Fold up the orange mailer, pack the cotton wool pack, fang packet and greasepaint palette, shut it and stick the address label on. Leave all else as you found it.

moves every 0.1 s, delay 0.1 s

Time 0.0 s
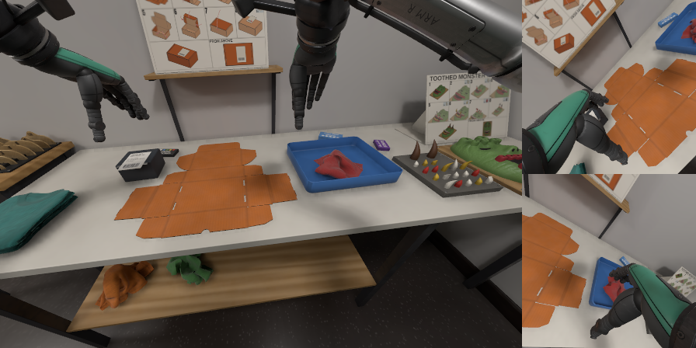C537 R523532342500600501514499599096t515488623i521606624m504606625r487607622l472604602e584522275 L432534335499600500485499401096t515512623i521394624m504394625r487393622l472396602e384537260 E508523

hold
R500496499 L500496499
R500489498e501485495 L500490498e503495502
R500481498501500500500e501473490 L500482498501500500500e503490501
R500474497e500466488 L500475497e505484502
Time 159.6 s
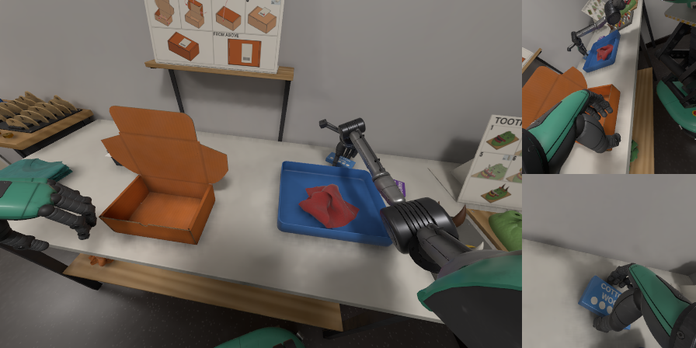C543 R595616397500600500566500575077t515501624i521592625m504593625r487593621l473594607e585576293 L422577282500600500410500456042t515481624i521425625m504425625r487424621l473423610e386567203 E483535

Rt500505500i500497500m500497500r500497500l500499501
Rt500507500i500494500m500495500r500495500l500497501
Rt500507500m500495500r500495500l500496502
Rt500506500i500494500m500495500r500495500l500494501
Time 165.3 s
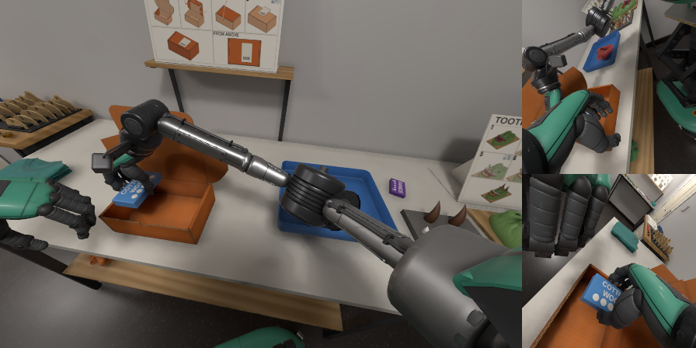C543 R428587321500600500401500513052t514514624i521580625m504581625r487581622l472578609e531563300 L422576282500600500410500456042t515481624i521425625m504425625r487424621l473423610e386567203 E483535

R496528507e501505498
R497536505e503505499
R499536503500500501500t502521496m501495499e504508498
R501536500
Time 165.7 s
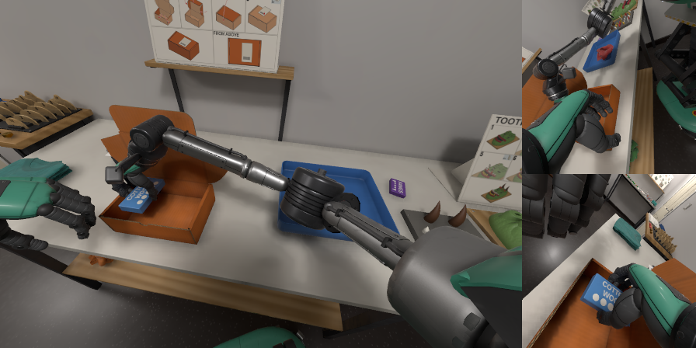C543 R427599323500600500401500513052t514514624i521580625m504581625r487581622l472578609e531566299 L423576282500600500410500456042t515481624i521425625m504425625r487424621l473423610e386567203 E483535

R501534500
R500527500
R500519500500500500500t500516498i499491499m500496499r500498500
R500510499t500505500i500497500m500499500r500499500
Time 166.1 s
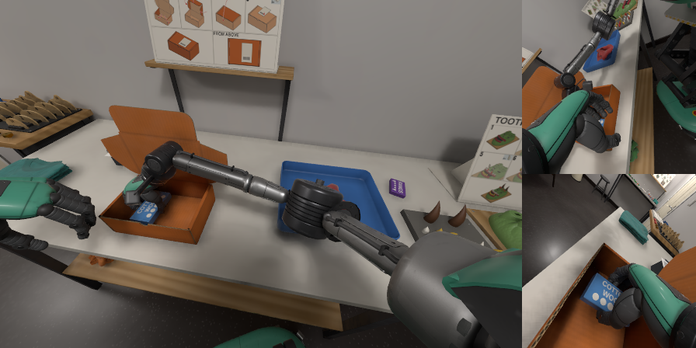C543 R427613323499600500401499513052t515514624i521581625m505581625r487581622l472578609e532570297 L422576282500600500410500456042t515481624i521425625m504425625r487424621l473423610e386567203 E483535

Rt500499500i500501500m500501500r500501500l500501500
Rt500499500r500502500l500502500
Rt500499500i500502500m500502500r500502500l500503500
R500500500t500498500i500502500m500503500r500503500
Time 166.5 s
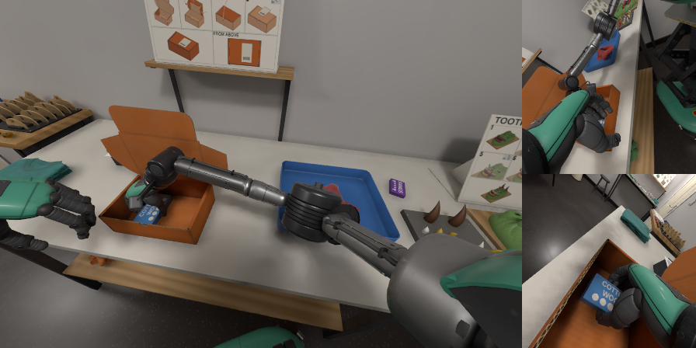C543 R427614323499600500401499513057t515511624i521583625m504583625r487583622l472581609e532571297 L422576282500600500410500456042t515481624i521425625m504425625r487424621l473423610e386567203 E483535

Rt500494500i500506500m500506500r500505500l500507500
Rt500493500m500507500r500505500
Ri500502500m500507500
Rt500499500m500506500l501501500
Rt500501500l500501500
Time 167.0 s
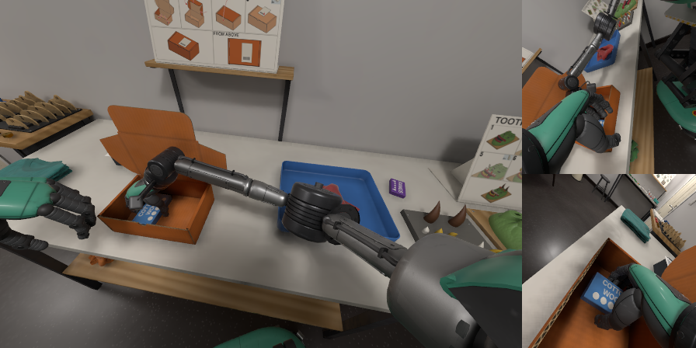C543 R427614323499600500401499513069t515505624i521588625m504589625r487588622l472587609e532571297 L422576282500600500410500456042t515481624i521425625m504425625r487424621l473423610e386567203 E483535

Rm499502500l500501500
Rt500501500l500502500
Rm499499500
Rm500499500l500501500
R500497500m500498500
R500485500
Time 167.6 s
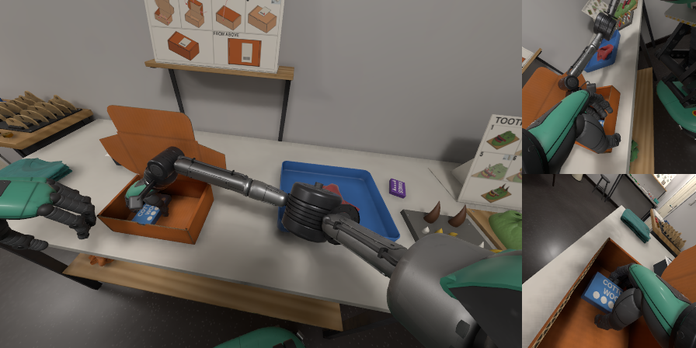C543 R427614323499600500401499513068t515506624i521587625m504591625r487588622l473590609e532571297 L422576282500600500410500456042t515481624i521425625m504425625r487424621l473423610e386567203 E483535

R500471499m500497500
R501456496
R503446492t500497500i500503500m500501500r501503500l500503499
R509443485
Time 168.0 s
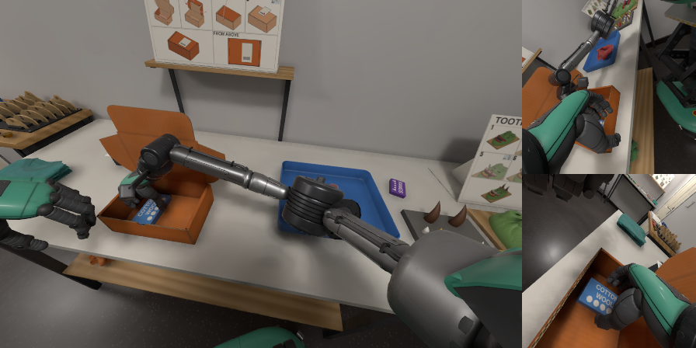C543 R427600322499600500401499513067t515506624i521587625m504588625r487588622l473590609e532565300 L423576282500600500410500456042t515481624i521425625m504425625r487424621l473423610e386567203 E483535

R516445480t500498500e512482512
R529451479r500501500
R541462481500501499500
R553481486500502499500
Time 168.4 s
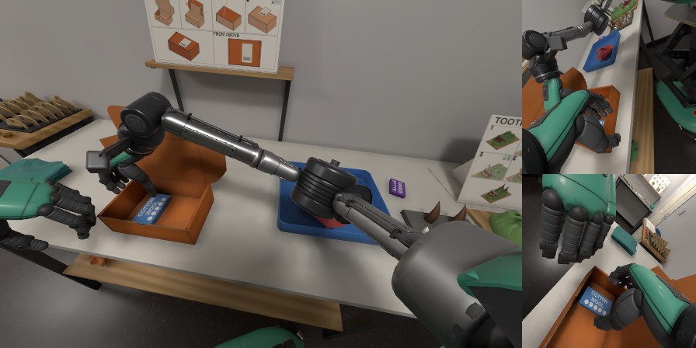C543 R436578314499600501401499513072t515504624i521590625m504590625r488591622l473593608e542561305 L422577282500600500410500456042t515481624i521425625m504425625r487424621l473423610e386567203 E483535

R561496490501503498500
R564505493501504498500
R564507493501504498500
R564507493501503498500
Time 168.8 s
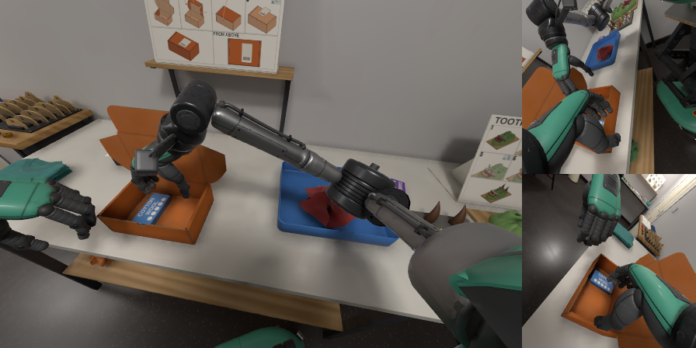C543 R462576311499600503402499519072t515503624i521590625m504590625r488591622l473593608e565566304 L422577282500600500410500456042t515481624i521425625m504425625r487424621l473423610e386567203 E483535

R564507493500503498500
R564507493498504497500
R564506494496504496500
R564506496493503495500
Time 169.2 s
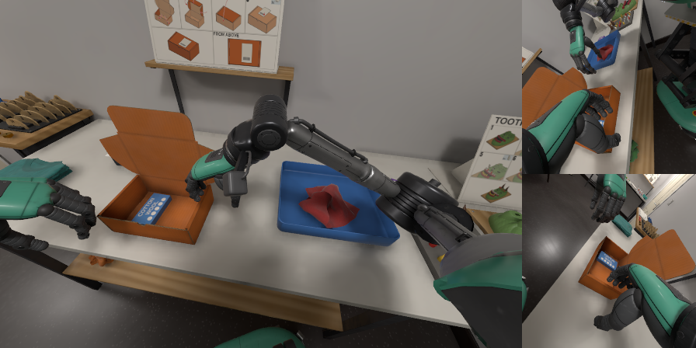C543 R489578308502600504403501524072t515503624i521590625m504590625r488591622l473593608e592566296 L422576282500600500410500456042t515481624i521425625m504425625r487424621l473423610e386567203 E483535

R563507500491503495500
R563506507492504497500
R562506514495504499500e555457455
R556505517500504501500e548446452
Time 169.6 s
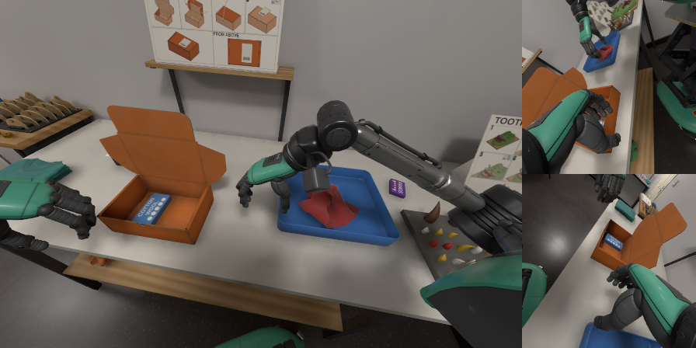C543 R516581309506600494405508529072t515503624i521590625m504590625r488591622l473593608e616553279 L422576282500600500410500456042t515481624i521425625m504425625r487424621l473423610e386567203 E483535

R549504518505504502500
R548504517509503501500
R553504520511503500500e511421449
R558504522511504499500e502443454
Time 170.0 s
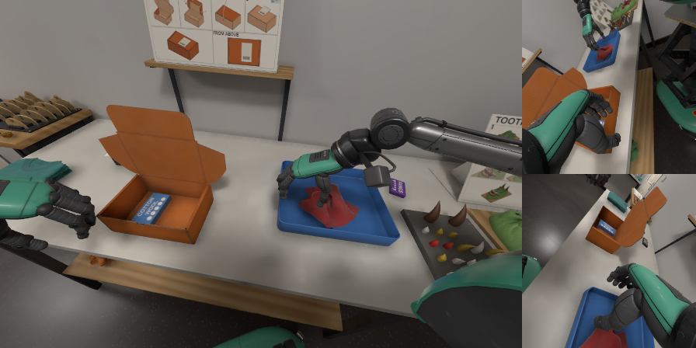C543 R538583317504600502406503533072t515503624i521590625m504590625r488591622l473593608e627522257 L422576282500600500410500456042t515481624i521425625m504425625r487424621l473423610e386567203 E483535

R561503524509505499500
R561504525505504499500
R560505524503504498500
R559505524502504498500
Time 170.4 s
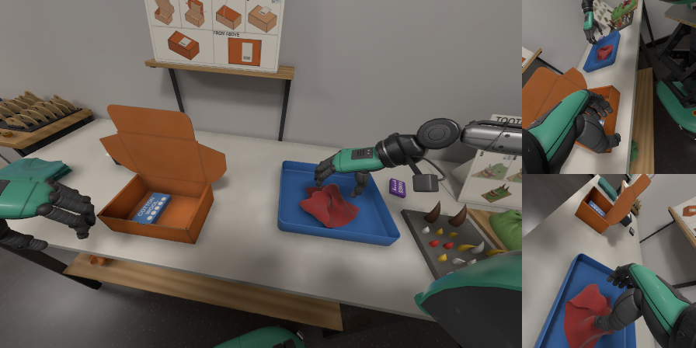C543 R564584327505599513408499539072t515503624i521590625m504590625r488591622l473593608e627514245 L423576282500600500410500456042t515481624i521425625m504425625r487424621l473423610e386567203 E483535

R559505524502504499500
R558505524502504499500
R558505523502504498500
R559505523502503498500
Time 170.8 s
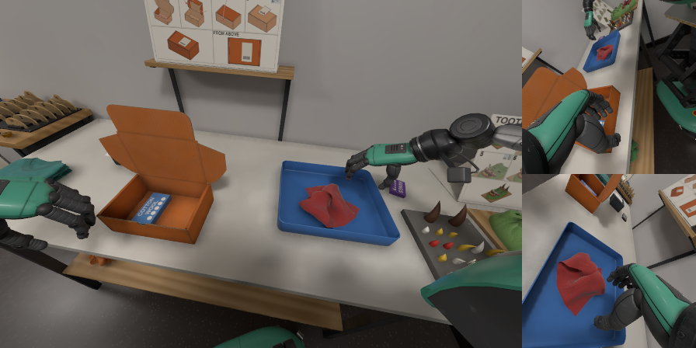C543 R589587338507599516411499545072t515503624i521590625m504590625r488591622l473593608e629518244 L423576282500600500410500456042t515481624i521425625m504425625r487424621l473423610e386567203 E483535

R559505524502503499500
R558509523502504499500
R556516522
R552523521501502499500
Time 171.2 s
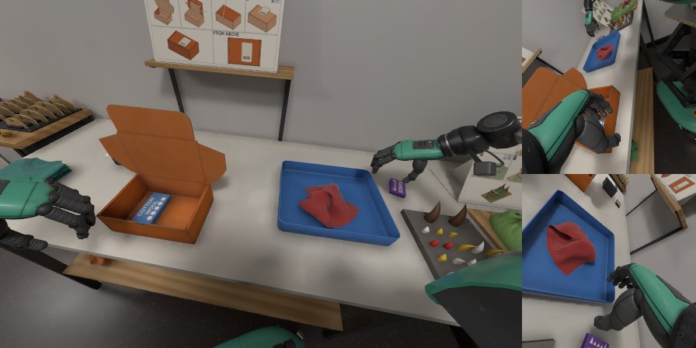C543 R615590348509598518413499549072t515503624i521590625m504590625r488591622l473593608e629525250 L423576282500600500410500456042t515481624i521425625m504425625r487424621l473423610e386567203 E483535

R547528518
R539527514
R529521511
R519513507500500498500
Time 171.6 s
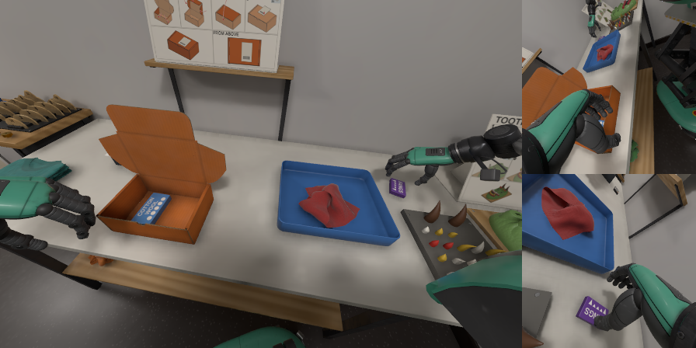C543 R633601355509598518414498550072t515503624i521590625m504590625r488591622l473593608e627534261 L422576282500600500410500456042t515481624i521425625m504425625r487424621l473423610e385567203 E483535

R508506503
R501501501
hold
hold
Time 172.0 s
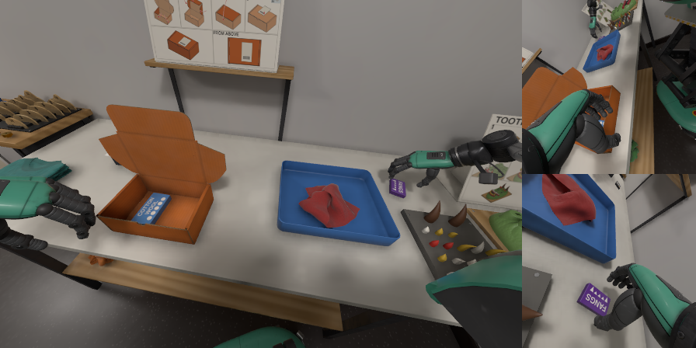C543 R637604356510598518414500550072t515503624i521590625m504590625r488591622l473593608e627536263 L423576282500600500410500456042t515481624i521425625m504425625r487424621l473423610e386567203 E483535

hold
R500513502500499500500t500502500i500497500m500498500r500498500l500498501
R500525504500498500500t500504500i500498500m500499500r500497500l500497501
R499527504500498500500t501511500i499494500m500497500
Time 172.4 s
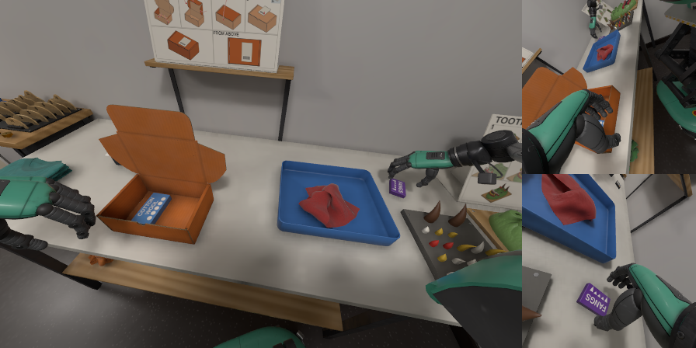C543 R637607357510598518413500549070t515504624i521589625m504590625r488590622l473592608e626539266 L423576282500600500410500456042t515481624i521425625m504425625r487424621l473423610e386567203 E483535

R500521502t500502500i500498500m500499500
R500512500t500498500i500501500m500498500
Ri500502500
hold
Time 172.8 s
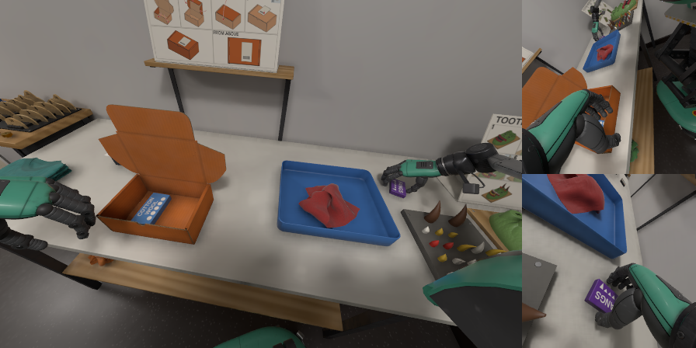C543 R637615358509598518412499548064t515508624i521586625m504588625r488588622l473590609e625541268 L423576282500600500410500456042t515481624i521425625m504425625r487424621l473423610e386567203 E483535

hold
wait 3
R501499500
hold
hold
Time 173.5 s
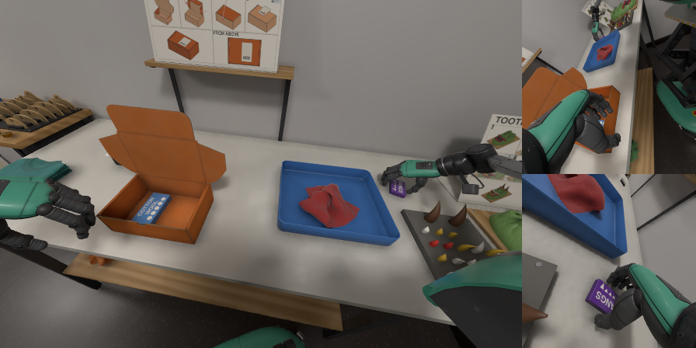C543 R637615358510598518412500548066t515506624i521587625m504587625r488588622l473590609e625541268 L423576282500600500410500456042t515481624i521425625m504425625r487424621l473423610e386567203 E483535

hold
Rt500505500i500495500m500495500r500495500l500495500
hold
Rt500505500i500495500m500495500r500495500l499495500
Rt500504500i500495500m500495500r500495500l499495500
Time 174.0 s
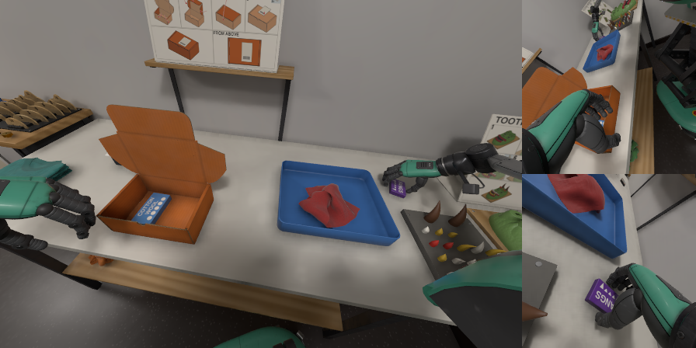C543 R637615358510598518412500548057t515511624i521582625m504582625r488583622l473584609e625541268 L423576282500600500410500456042t515481624i521425625m504425625r487424621l473423610e386567203 E483535

Rt500504500i500495500m500495500r500495500l500495500
Rt500504500i500495500m500495500r500495500l500495500
Rt500504500i500495500m500495500r500495500l500495500
Rt500504500i500495500m500495500r500495500l500495500
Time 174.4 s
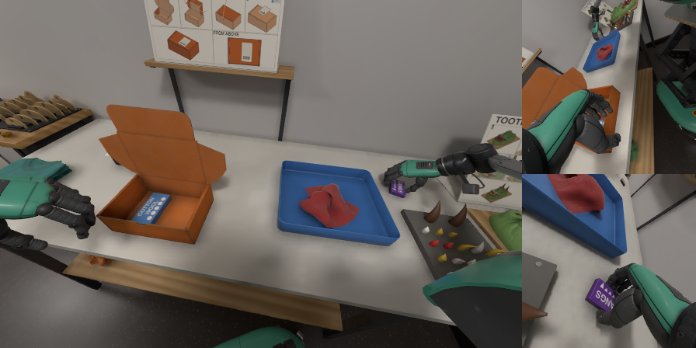C543 R637615358510598518412500548047t515515624i521576625m504576625r488577622l473578609e625541268 L423576282500600500410500456042t515481624i521425625m504425625r487424621l473423610e386567203 E483535

Rt500499500i500495500m500495500r500495500l500495500
Rt500505500i500498500m500499500r500495500
Rt501514498i500496499m500499499
Rt501522496i500493498m500498498
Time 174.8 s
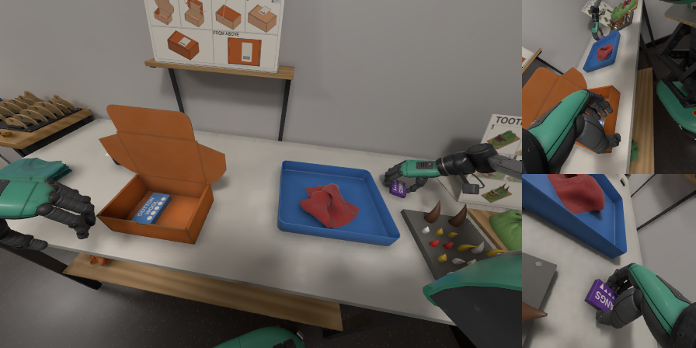C543 R637615358510598518412500548045t515515625i521574625m504575626r488573622l473573609e625541268 L423576282500600500410500456042t515481624i521425625m504425625r487424621l473423610e386567203 E483535

Rt501521496i500491498m501496498r500496499
Rt500521496i500488498m501493499l500497500
R500493500
R499482499m500493499l500498500
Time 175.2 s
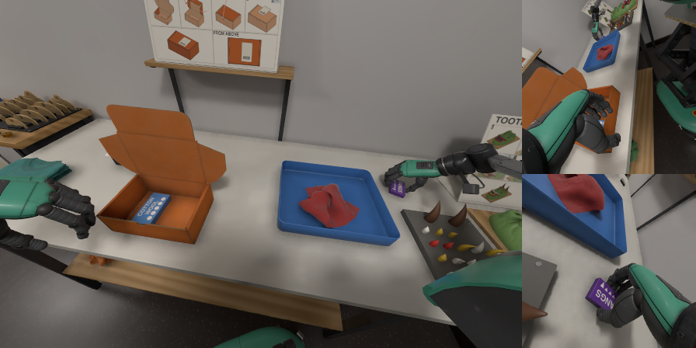C543 R637614358510598518412500548042t516517624i521575625m504575626r488572622l473571609e625541267 L423576282500600500410500456042t515481624i521425625m504425625r487424621l473423610e386567203 E483535

R496468496
R489458490
R477455485
R463458481
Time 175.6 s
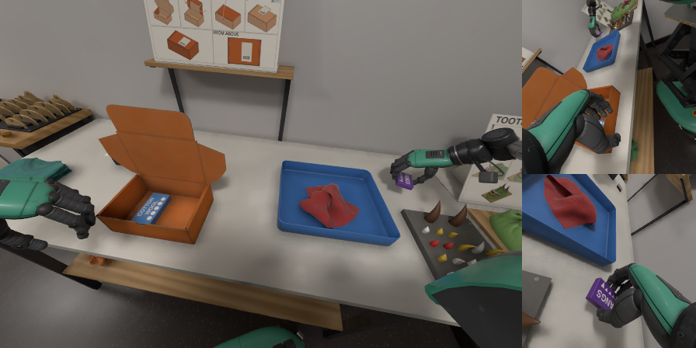C543 R632598354510598518412500548042t516517624i521575625m504575626r488570621l473570609e628532258 L422576282500600500410500456042t515481624i521425625m504425625r487424621l473423610e386567203 E483535

R452464481
R447471481500499501500
R443480481500498501500
R441488480500497501500
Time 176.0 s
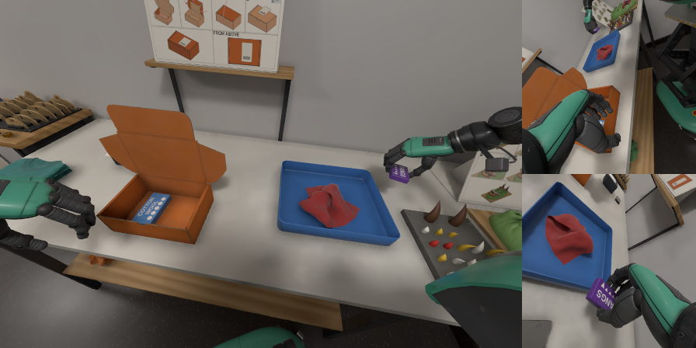C543 R610585346510598519412500547042t516517624i521575625m504575626r488570621l473570609e629521246 L423576282500600500410500456042t515481624i521425625m504425625r487424621l473423610e386567203 E483535

R440494480499496501500
R439497480499496501500
R439498480500496501500
R439498480500496501500
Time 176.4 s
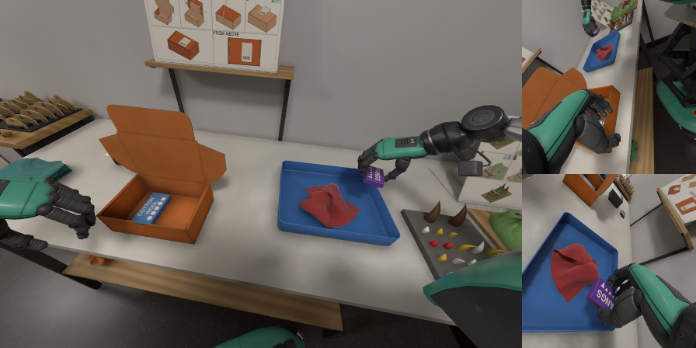C543 R584583337509598519409500542042t516517624i521575625m504575626r488570621l473570609e628516243 L423576282500600500410500456042t515481624i521425625m504425625r487424621l473423610e386567203 E483535

R440498480500496501500
R440498480500496501500e497495513
R439498481499496501500
R439498480498495501500
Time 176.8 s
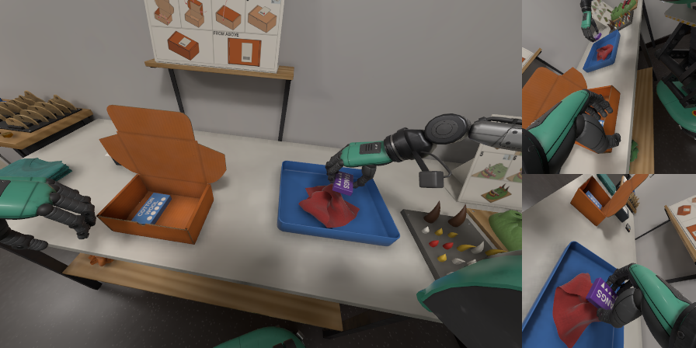C543 R558583329508598519407500537042t516517624i521575625m504575626r488570621l473570609e627515249 L422576282500600500410500456042t515481624i521425625m504425625r487424621l473423610e386567203 E483535

R441498481496495501500
R445498483493496500500
R449498485492497500500
R447497485493497499500e474583553
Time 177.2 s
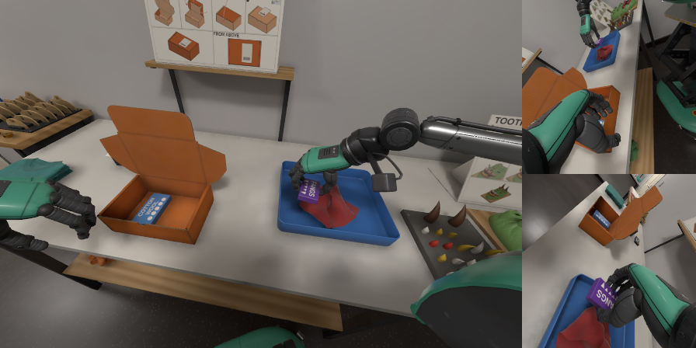C543 R534582321507599511405503531042t516517624i521575625m504575626r488570621l473570609e625536266 L422576282500600500410500456042t515481624i521425625m504425625r487424621l473423610e386567203 E483535

R443497483496496498500
R439497480500496498500
R438498479504496499500
R438498481507495501500
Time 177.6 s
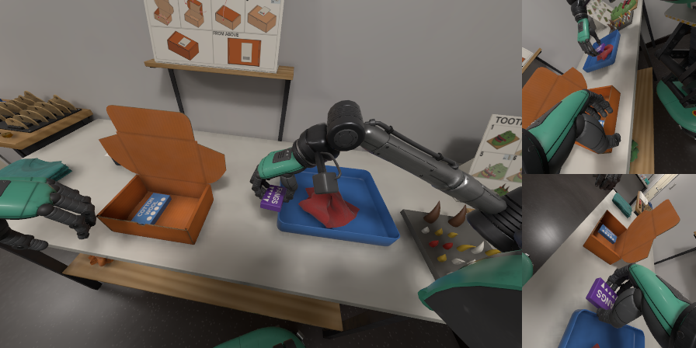C543 R509581313509599510404506527042t516517624i521575625m504575626r488570621l473570609e605562287 L423576282500600500410500456042t515481624i521425625m504425625r487424621l473423610e386567203 E483535

R438499485508495503500
R439503494507496503500
R438506504505496503500
R438508511503496503500
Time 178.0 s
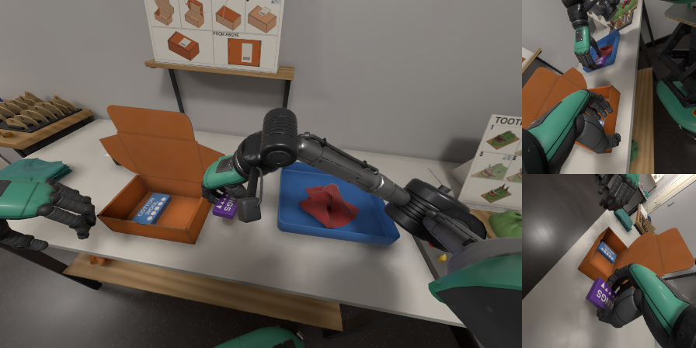C543 R482582311505598520402501521042t516517624i521575625m504575626r488570621l473570609e580569299 L422576282500600500410500456042t515481624i521425625m504425625r487424621l473423610e386567203 E483535

R439509515501496502500
R442509516500496501500
R445508515501496501500
R454507512501496501500
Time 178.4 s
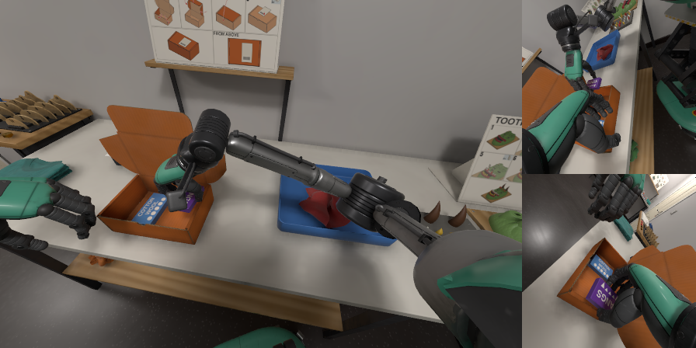C543 R456585317504598520401501516042t516517624i521575625m504575626r488570621l473570609e557569303 L423576282500600500410500456042t515481624i521425625m504425625r487424621l473423610e386567203 E483535

R465505510
R482503506
R495501503
Rt499520496i499488498m500492497r501499500
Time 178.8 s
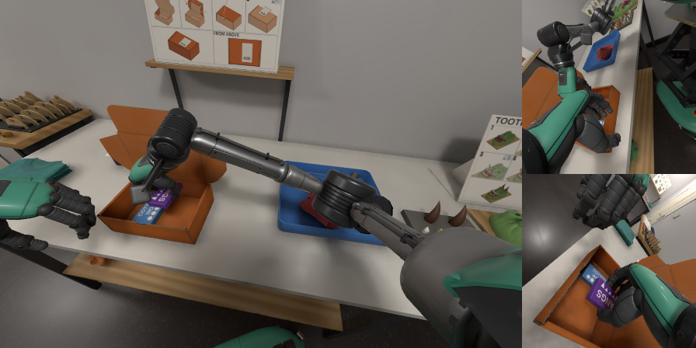C543 R447587319503598521401500514042t516517624i521575625m504575626r488570621l473570609e549568303 L423576282500600500410500456042t515481624i521425625m504425625r487424621l473423610e386567203 E483535

hold
hold
hold
R501515503
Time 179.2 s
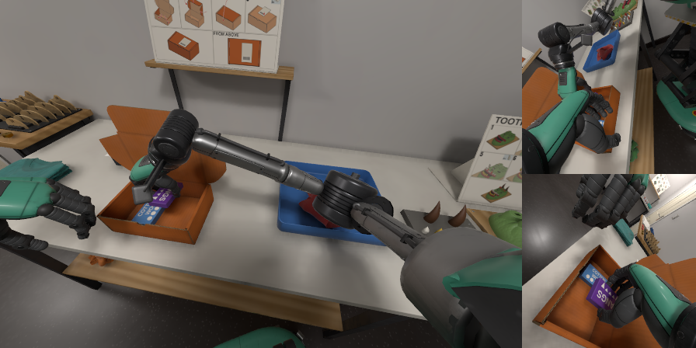C543 R447587319503598521401500513042t515517624i521574625m504575625r488571621l473570609e549569303 L423576282500600500410500456042t515481624i521425625m504425625r487424621l473423610e386567203 E483535

R502530505
R502537504
R501537502
R500536500
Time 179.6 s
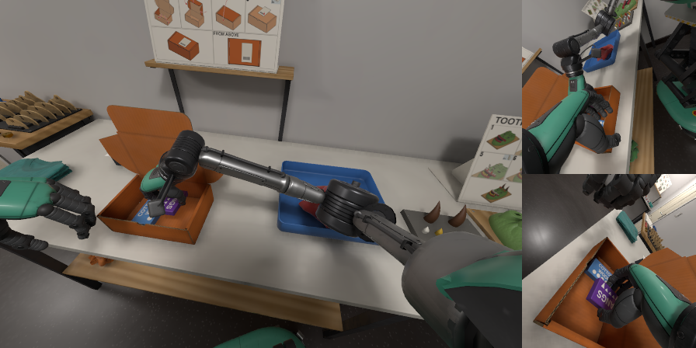C543 R447601321503598521401500514042t515517624i521574625m504575625r488571621l473570609e551574300 L422576282500600500410500456042t515481624i521425625m504425625r487424621l473423610e386567203 E483535

R500534499
R500526499
R501519499499500500500t501516497i500491498m500494498r500499500
R501509500t500505500i500497500m500498500
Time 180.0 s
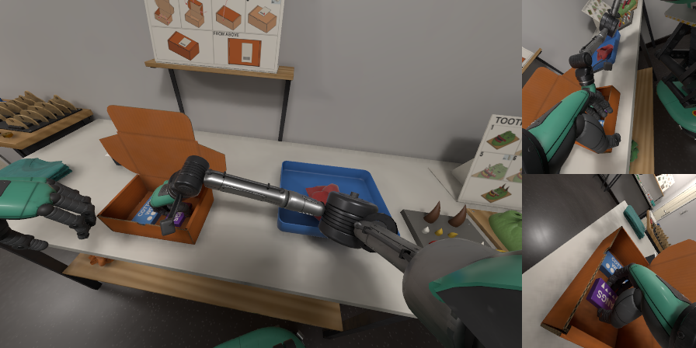C543 R447613321503598520401500513042t515517624i521574625m504575625r488571621l473570609e553579297 L423576282500600500410500456042t515481624i521425625m504425625r487424621l473423610e386567203 E483535

R501503500500500500500t500499500i500501500m500501500r500501500l500501500
Rt500499500i500501500m500502500r500502501l500502500
Rt500499500i500502500m500502500r500503501l500503500
Rt500498500i500502500m500502500r500504501l500503500
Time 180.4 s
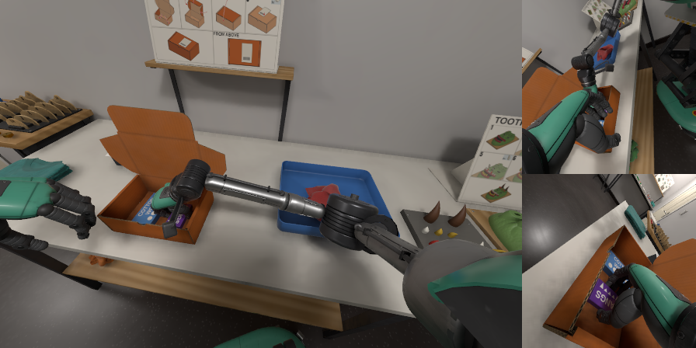C543 R447613321502598521401499513047t515515624i521576626m504577626r488571621l473572609e553579297 L422576282500600500410500456042t515481624i521425625m504425625r487424621l473423610e386567203 E483535

Rt500495500i500506500m500505500r500509501l500507500
Rm500505500r500511500l500512500
Rt500498500r500511500l500510500
Rr500505500
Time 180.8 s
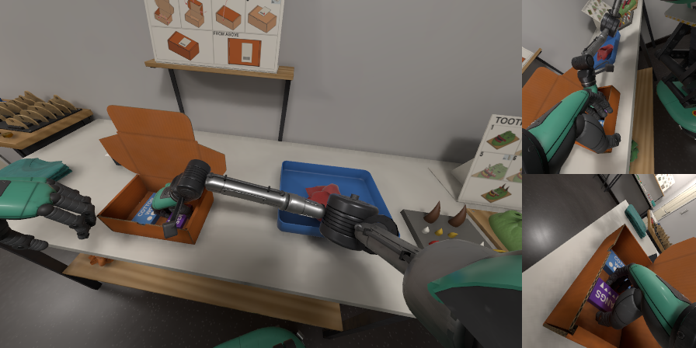C543 R447614321502598520401500513056t515510624i521581626m504582626r488582622l473584609e553579297 L423576282500600500410500456042t515481624i521425625m504425625r487424621l473423610e386567203 E483535

R500497500r500501500
R500486500
R499472500e498488508
R499458497e495483511
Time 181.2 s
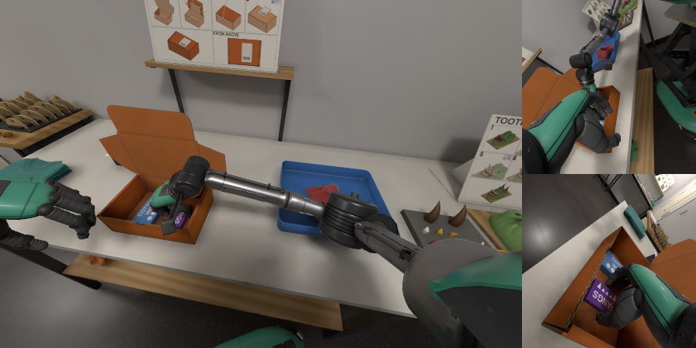C543 R447608321502598520401500513056t515511624i521582626m504582626r488584622l473585609e552577298 L423576282500600500410500456042t515481624i521425625m504425625r487424621l473423610e386567203 E483535

R501450493e494481511
R507448487
R516451485499498500500
R535468490497497499500
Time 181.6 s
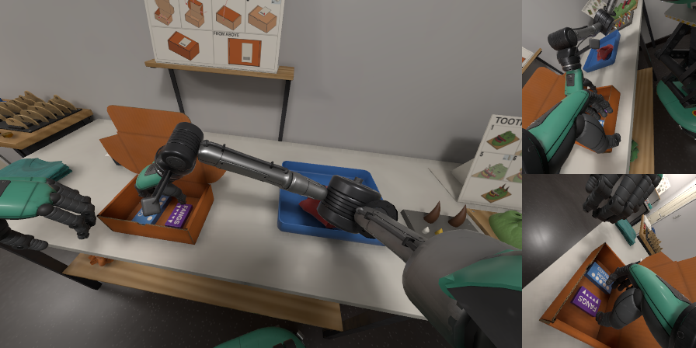C543 R450587316502598520401499512056t515511625i521582626m504582626r488584622l473585609e553570303 L423576282500600500410500456042t515481624i521425625m504425625r487424621l473423610e386567203 E483535

R552484497496496499500
R561494501495495500500
R563496502495494500500
R562496502495495499500
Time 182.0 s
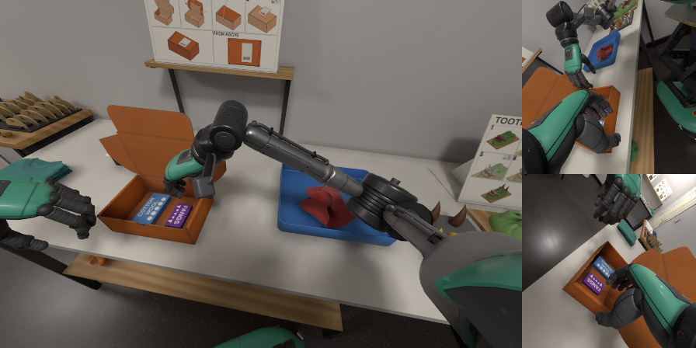C543 R474582315500599515400499505056t515511625i521582626m504582626r488584622l473585609e574570301 L422576282500600500410500456042t515481624i521425625m504425625r487424621l473423610e386567203 E483535

R562496502495495499500
R562496503495495499500
R562496503495495499500
R562496503495495499500
